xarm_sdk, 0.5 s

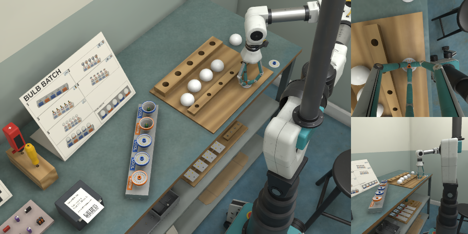R 350 -362 22, 0 0 -100, -72 69 0, 9, tips 0 -12 199, 8 5 199, -10 6 199. Base. Camera -160 900 1488, 35 -50 -79, -82 -57 0
arm.set_servo_cartesian([350.4, -361.6, 21.7, 179.9, -0.1, -133.8])
arm.set_gripper_position(45)
arm.move_thumb(0.0, -11.8, 198.9)
arm.move_index(8.4, 5.1, 198.9)
arm.move_middle(-9.9, 6.1, 198.8)
base.move(0.0, 0.0, 0.0)

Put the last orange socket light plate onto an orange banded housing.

arm.set_servo_cartesian([378.0, -297.1, 45.6, 179.8, 0.0, -128.9])
arm.set_gripper_position(0)
arm.move_thumb(0.0, -5.4, 196.8)
arm.move_index(0.7, 0.2, 196.2)
arm.move_middle(-2.4, 1.9, 196.2)
